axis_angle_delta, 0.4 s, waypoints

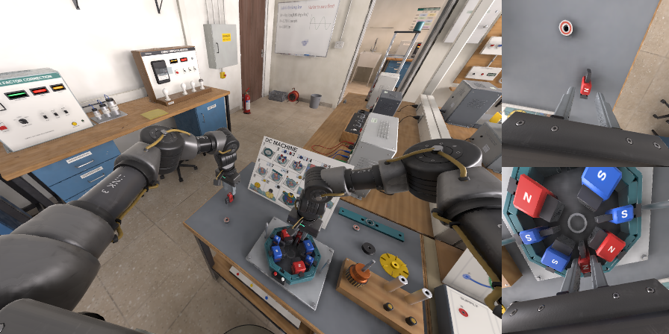R 494 -108 61, 1 0 -100, 40 92 0, 18. L 651 223 81, 0 0 -100, 41 91 0, 37. Base. Camera 133 16 691, 75 15 -65, 19 -98 0

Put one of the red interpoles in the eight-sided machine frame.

right position: 0.0 0.0 -0.1; rotation: -0.84 -0.52 -0.12 0.1; gripper: 3.3
left position: 0.0 0.0 0.0
base: 0.0 0.0 0.0
